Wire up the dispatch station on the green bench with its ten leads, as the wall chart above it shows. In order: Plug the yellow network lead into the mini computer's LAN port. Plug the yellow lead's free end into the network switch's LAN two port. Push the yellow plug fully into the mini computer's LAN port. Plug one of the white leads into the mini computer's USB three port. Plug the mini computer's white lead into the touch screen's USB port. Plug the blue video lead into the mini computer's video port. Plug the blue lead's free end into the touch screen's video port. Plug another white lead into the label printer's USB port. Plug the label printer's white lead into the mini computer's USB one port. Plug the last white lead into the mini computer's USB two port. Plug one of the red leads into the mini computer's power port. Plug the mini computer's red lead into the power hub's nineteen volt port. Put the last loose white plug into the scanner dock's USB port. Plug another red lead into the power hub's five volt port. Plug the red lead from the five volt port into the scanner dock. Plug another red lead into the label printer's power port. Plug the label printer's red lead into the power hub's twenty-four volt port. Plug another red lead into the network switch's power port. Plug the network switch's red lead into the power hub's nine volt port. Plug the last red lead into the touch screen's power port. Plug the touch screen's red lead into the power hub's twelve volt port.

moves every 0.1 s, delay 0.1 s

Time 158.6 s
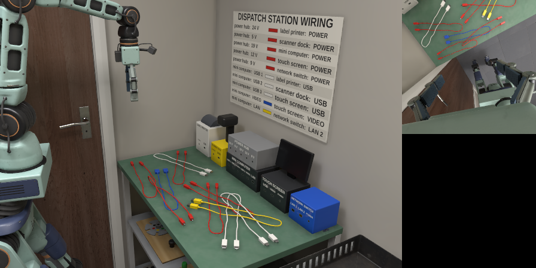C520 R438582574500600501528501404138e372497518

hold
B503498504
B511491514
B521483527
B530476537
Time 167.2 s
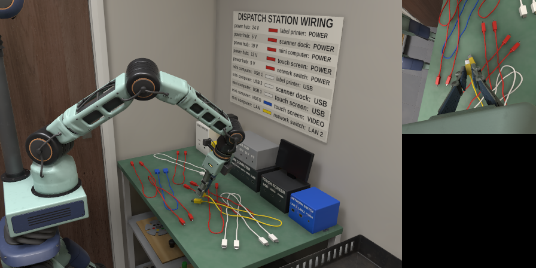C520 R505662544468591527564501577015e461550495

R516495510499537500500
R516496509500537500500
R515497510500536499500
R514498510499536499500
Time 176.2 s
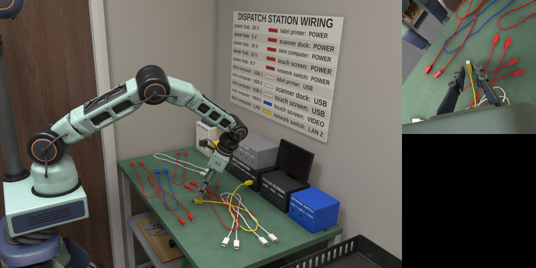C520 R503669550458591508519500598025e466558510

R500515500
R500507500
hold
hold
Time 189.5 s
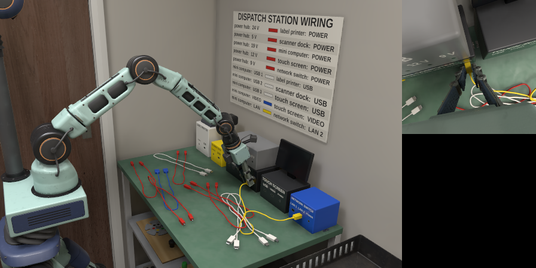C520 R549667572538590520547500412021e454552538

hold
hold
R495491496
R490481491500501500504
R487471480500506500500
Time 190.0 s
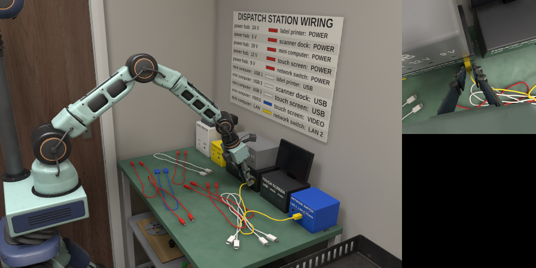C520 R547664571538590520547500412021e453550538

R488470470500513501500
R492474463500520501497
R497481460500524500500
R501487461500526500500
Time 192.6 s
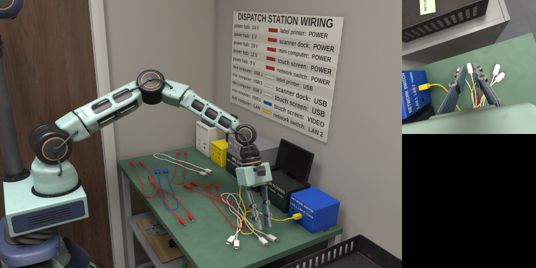C520 R551663493519591462411500454022e460568545

R500508500
R500517500
R500523500
R500524500e505516503
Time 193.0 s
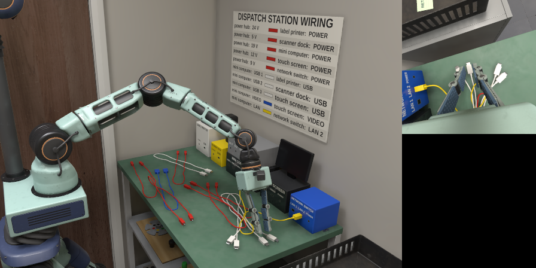C520 R551668493519591462411500455022e461570545

R500520500
R500515501
R500507500
hold
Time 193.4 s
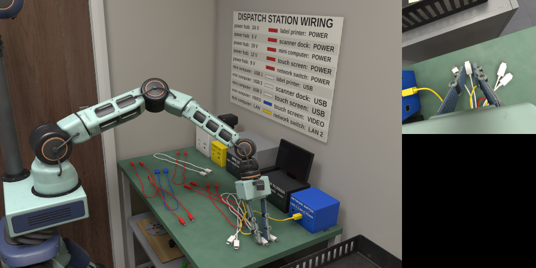C520 R551675493520591462411500454022e462575546

hold
R501502501500500501490
R501501501500500501490
R501501501500500500490
R500500500500500500483
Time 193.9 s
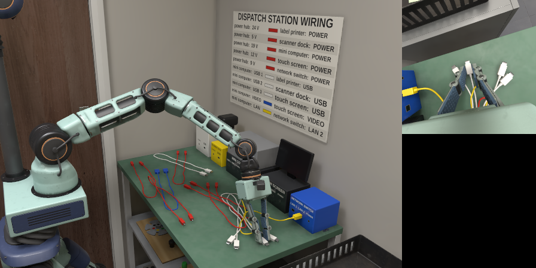C520 R552675493519591462411500454017e463575546

hold
hold
hold
R499488501
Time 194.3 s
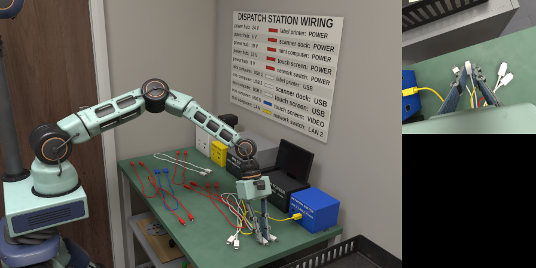C520 R552675493519591462411500454016e463575546

R498475504500499500500
R496462512500495500500
R494455520500489500500
R491457530500484500500
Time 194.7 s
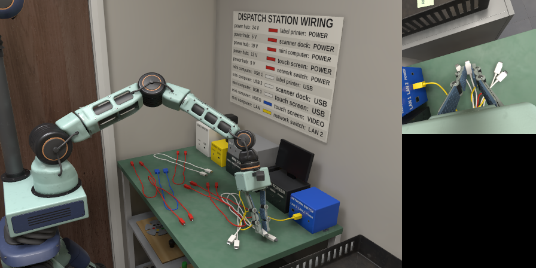C520 R551665496521591463413500451016e459568547

R489467537500481501500
R488476543500478501500
R488483544500477501500
R489488545500475501500
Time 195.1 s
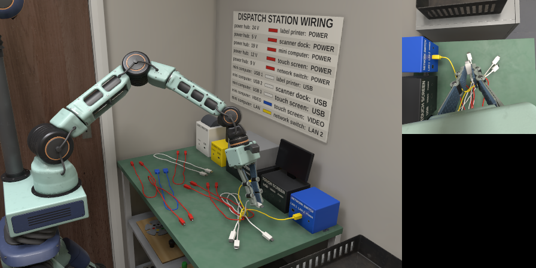C520 R546650511530591470430500429016e446552550

R489491544500474501500
R489494543501474501500
R488496543501474501500e485481491
R488499544501474501500
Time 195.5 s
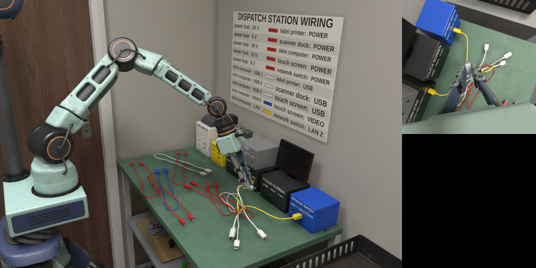C520 R541646530539591484462500407016e437541548

R489502545501474501500
R490504543501474500500
R490506543501475500500
R490509546501476500500
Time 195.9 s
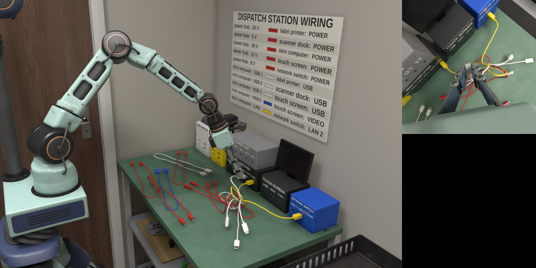C520 R536646550542591500501500400016e433535544

R490512547501477501500
R493517548501479501500
R497522547501482500500
R504528542501487500500
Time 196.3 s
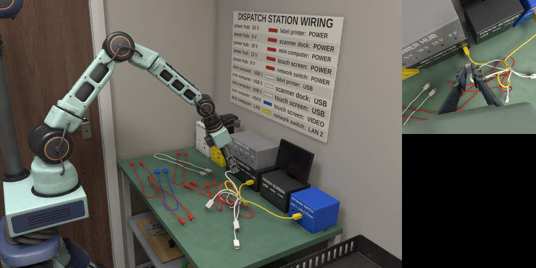C520 R532651570539591515535500406016e436536541

R509531534501492500500
R511526521
R509518510
R505508503
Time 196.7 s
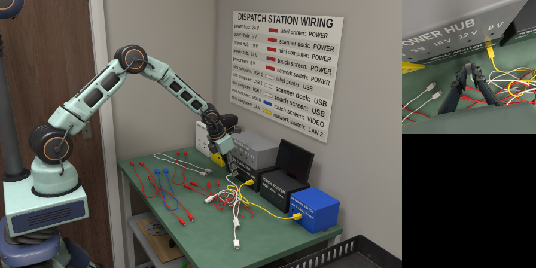C520 R535664585536591520548500412016e444546546

R502503500
hold
hold
hold
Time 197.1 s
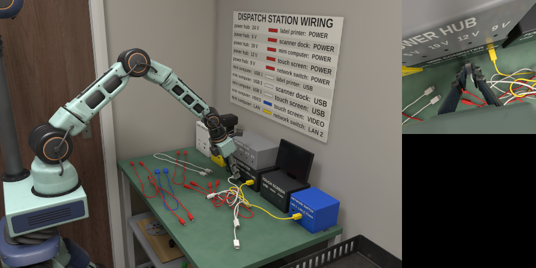C520 R536666585536591520548501412016e446548546

hold
hold
hold
hold
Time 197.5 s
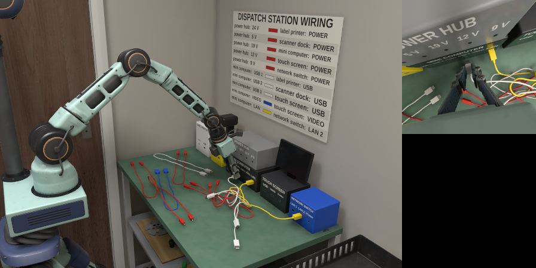C520 R536666585536591520547501412016e446548546

hold
hold
R502500503
R505499505
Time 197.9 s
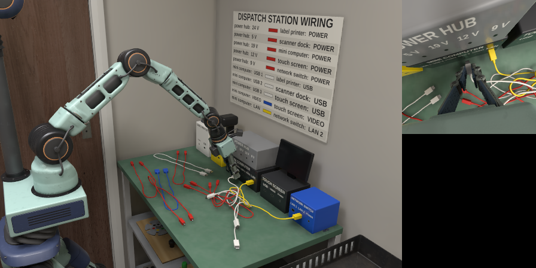C520 R536666585536591520547501412016e446548546

R506499505
R507499504500499499500
R508500503
R508501504
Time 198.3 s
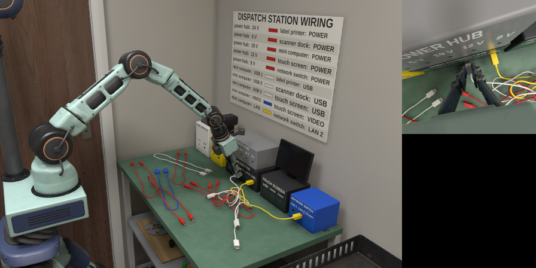C520 R539665587536591520548500412016e447550548

R506499504
R505499503500500499500
hold
hold
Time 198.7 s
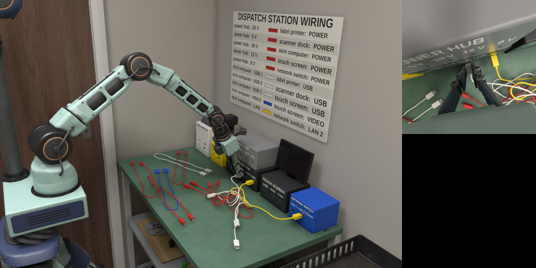C520 R540666588536591519548500412016e448552548

R505500503
R507500504
R508500505
R507500504
hold
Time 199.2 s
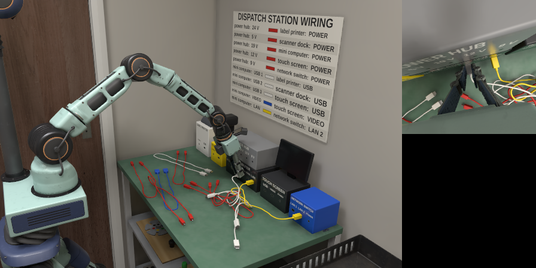C520 R541666588535591519548500412016e448553549

hold
R502500502
R498500500
R498500499
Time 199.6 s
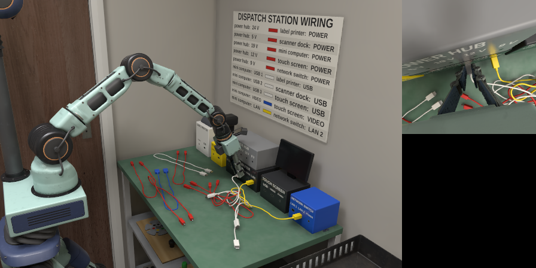C520 R541666588536591520548500412016e448552549

R498499499
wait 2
R499499500
R500499500500500501514
R500499501500500500506
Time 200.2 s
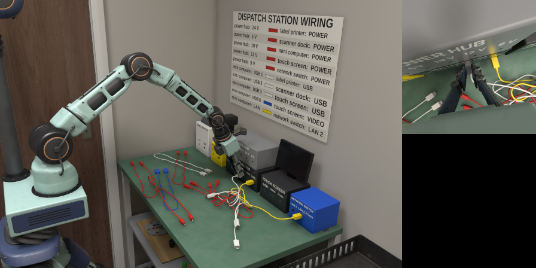C520 R541666588537591520548500412016e448552548

hold
hold
hold
hold
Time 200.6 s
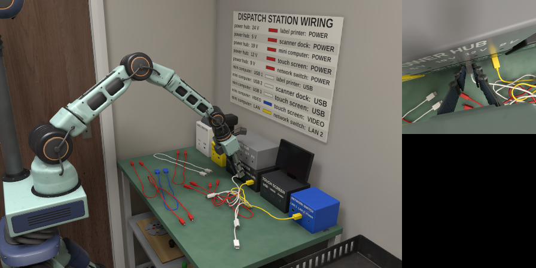C520 R541665589537591520548500412022e448552549

hold
R495491496
R489482491500502500504
R486474482500509500500
R485473475500517501500
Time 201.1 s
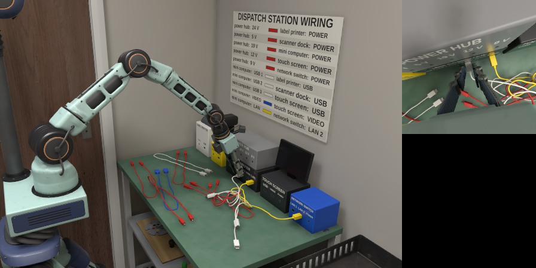C520 R538662587537591520547500412022e445548547

R488477470500523500500
R492483468500528500500
R495489469499530500500
R497491469499532500500e479510530
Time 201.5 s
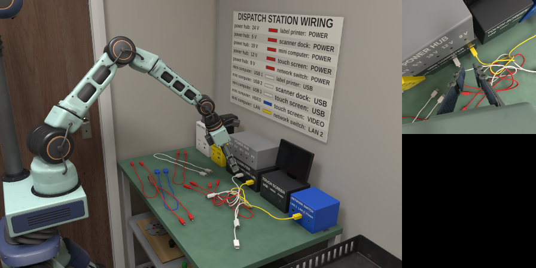C520 R533652574542591508517501401026e433540551

R498493470499533500500
R500495472499533500500
R500497472499533500500
R501498472499533500500
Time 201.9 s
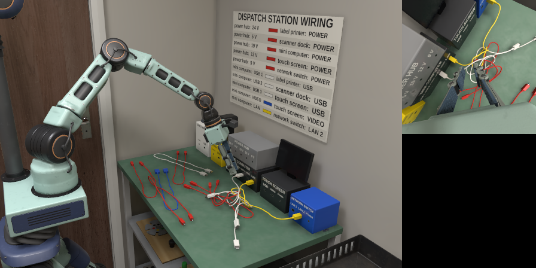C520 R532649561540591488469501405026e427545562

R501499471499533500500
R501501471499533500500
R501503471499532500500
R501504469499532500500
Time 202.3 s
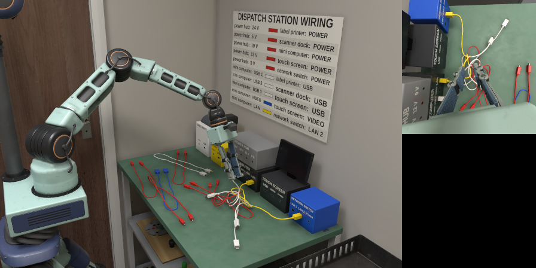C520 R533648549529591470427500431026e430555568

R500505468500531499500
R500506466500530499500
R501509464500528500500
R501513461499526500500
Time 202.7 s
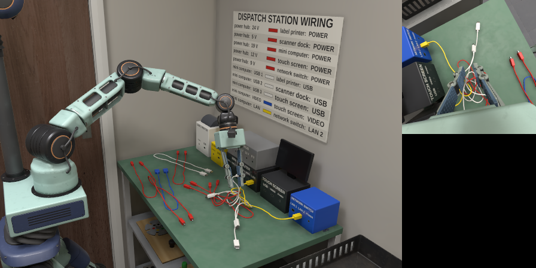C520 R533650535512591460404501472026e439565568

R500519463500518500500
R499523467500510500500e516515492
R499521479500504500500
R500517491
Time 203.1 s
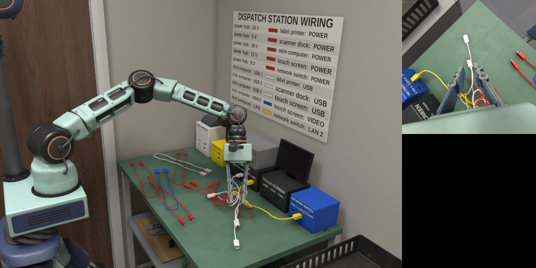C520 R533658519500591458400500501026e450572562

R500509499
R500503500
hold
hold
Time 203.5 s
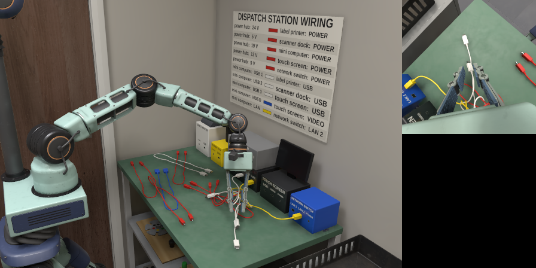C520 R533663516499591458400500502026e451575562

hold
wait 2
R500508496500495500500
R500516492500491500500
R500519492500493500500
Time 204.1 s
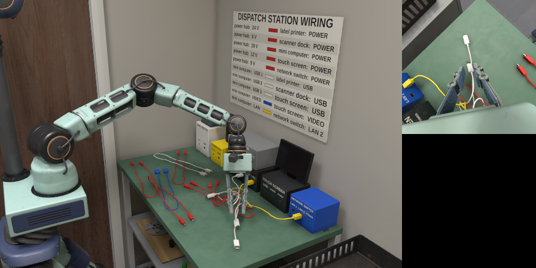C520 R533665515501591458400500497026e451575562

R501518495
R503513498
R506506500
R508502501
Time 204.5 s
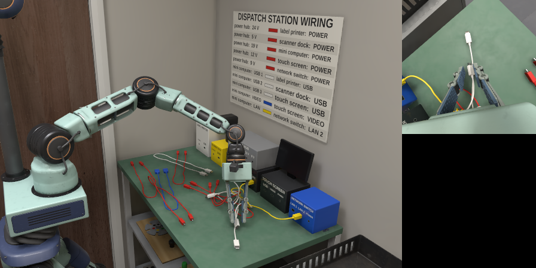C520 R534672513503591458400500493026e452577562

R510500501
R508499500
R504498500
R499494501
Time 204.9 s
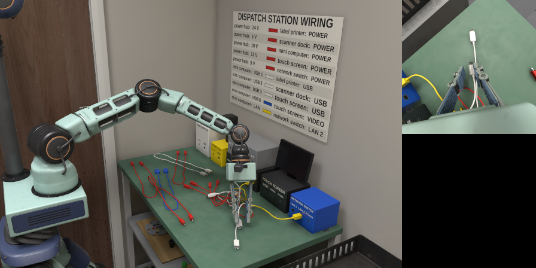C520 R537672514503591458400500493026e454579560

R495489502
R493488503
R494491503
R496496502
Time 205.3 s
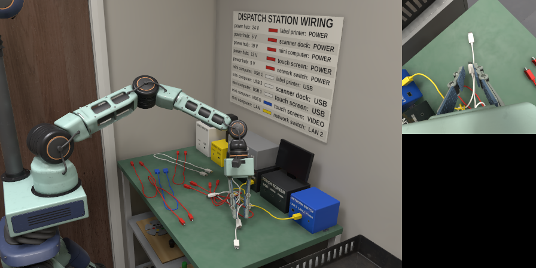C520 R535667515503591458400500493026e452576561

hold
hold
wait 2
R498501500503501494500
R496502499505502489500
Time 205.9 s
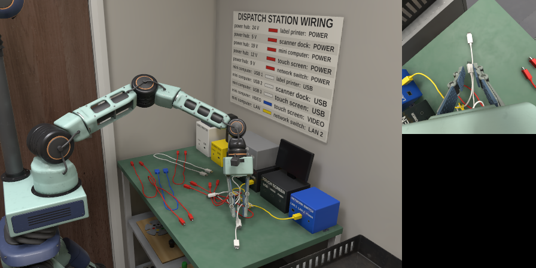C520 R535667515503591458400500493026e451575562

R495501499505502487500
R496502499505502486500
R495502499505503486500e483483506
R495502499505503487500e485483503
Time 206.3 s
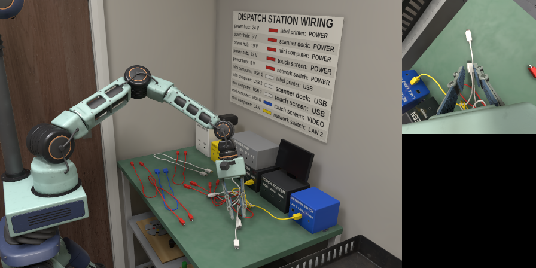C520 R533668515519592465402519497026e444567565

R496502500505502487500e488480497
R495503500506502487500e490476492
R495503499506502487500
R496504498505502488500
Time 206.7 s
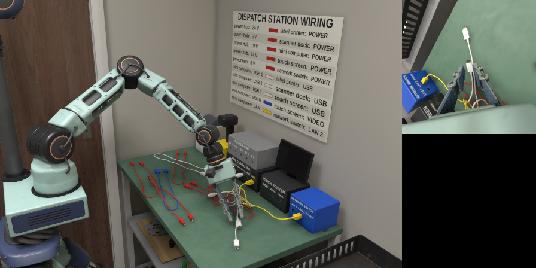C520 R531669514536589471408539503026e439558564

R500506500503502492500
R504508501
R506509503
R505507502
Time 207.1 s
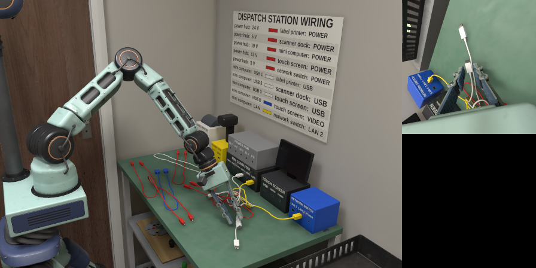C520 R531671514546585474413549508026e440552557

hold
R500501500
R500500500500500500491
hold
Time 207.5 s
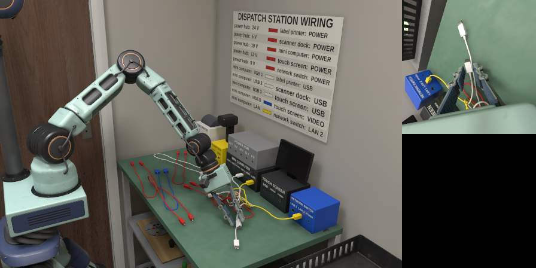C520 R532673514546585474413549508026e441553558

hold
hold
hold
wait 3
R501501500500499501500
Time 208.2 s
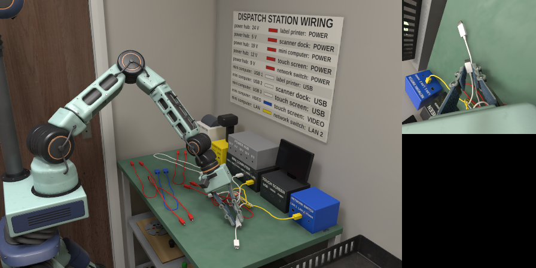C520 R532673514546585474413549508018e441553558

R504501501498499507500
R508500501495499514500
R510500502493499517500
R510500500493499517500
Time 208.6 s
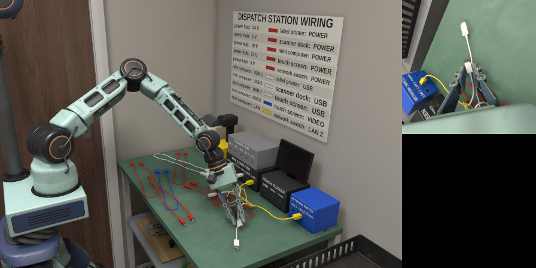C520 R534673515534589471407537504018e442561564

R510500500493498517500
R509501501494498517500
R509501501494499517500
R509502500494499515500
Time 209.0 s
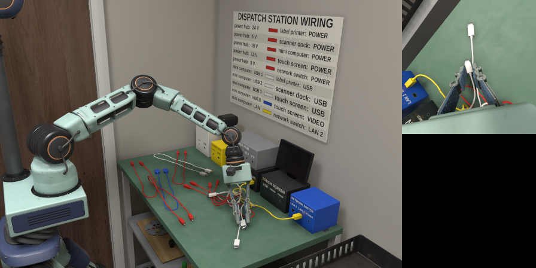C520 R538673516511592462401511499018e450576563

R505504500496499509500
R501506500
R500505501
R500506501
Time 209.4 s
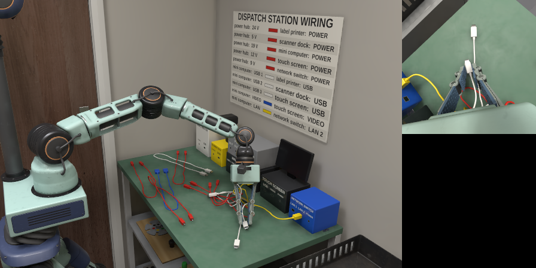C520 R540674515501590457400500498018e457584558

hold
hold
hold
R500506501501500500491
R500505501501500500491
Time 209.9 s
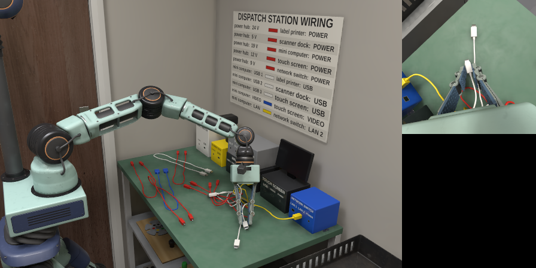C520 R540674515501590457400500498018e457585558

R500505501501500500491
hold
hold
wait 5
R500493502
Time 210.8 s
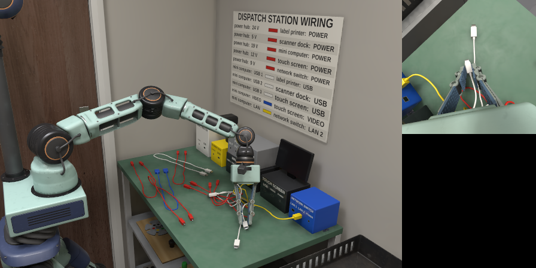C520 R540674515500590457400499498017e458585558

R500481505500497500500
R500470508500487501500e488479508
R500468512500475503500e482472511
R501474515499468505500
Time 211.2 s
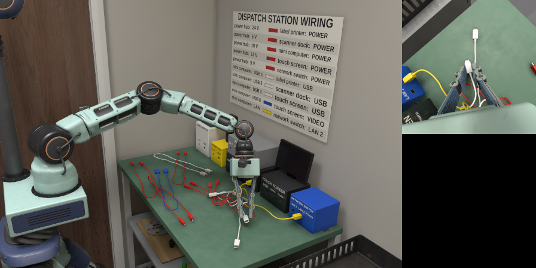C520 R540667517503591458401499489017e454579560

R502481517498465506500
R502488519498464505500
R503493520497464505500
R503496520496463504500
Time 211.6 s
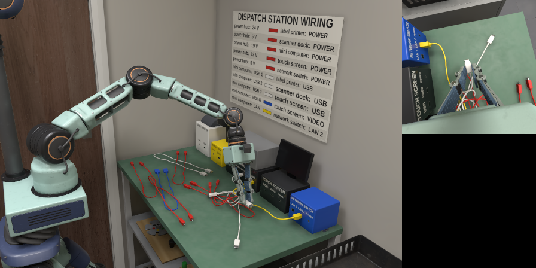C520 R541658525518591462419491442017e446566562

R503499520496462504500
R503499520496463503500
R503500520495463503500
R503502521495463502500
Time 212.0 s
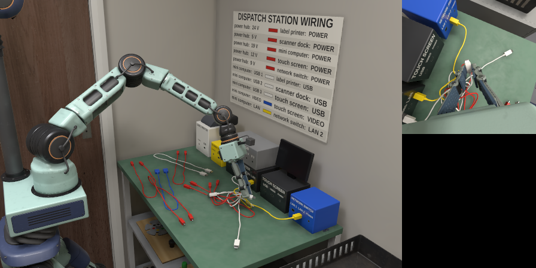C520 R542657533533590470464483408017e440556561

R504503521495463501500
R506504522495464500500
R509508524495466500500
R514515525497473500500
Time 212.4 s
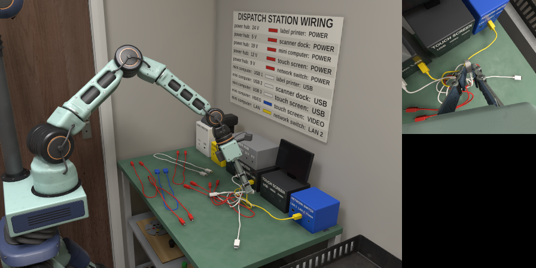C520 R544658543545588484517474405017e440547553

R519519523498482499500
R518518517499491499500
R513513510
R507507504501500500500
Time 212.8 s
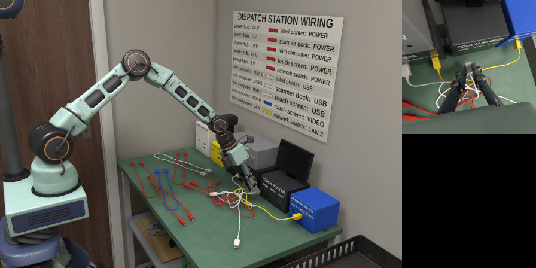C520 R551665552549587494544470415017e447551549

hold
hold
hold
hold
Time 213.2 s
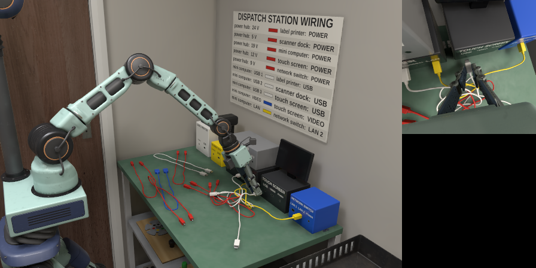C520 R553667553549587495544470415017e449553549

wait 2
R501499501
R502498502499499500500
R503498502
R504499502
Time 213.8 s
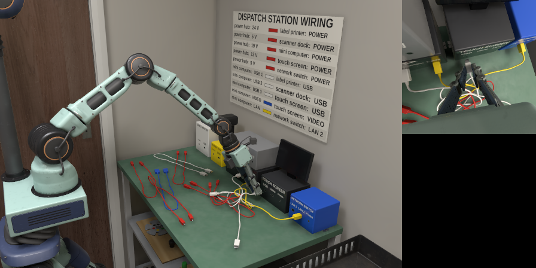C520 R553666554549587494544470416017e449554549

R505499502
R506500503
R507500504
R508500504
